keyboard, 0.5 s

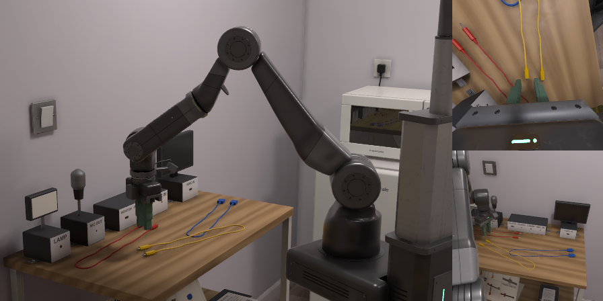R -215 590 1674, 1 100 0, 62 0 -79, 26. Base. Camera 667, 0 22 97, 100 -1 0

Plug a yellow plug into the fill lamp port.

> a1 f25 w1
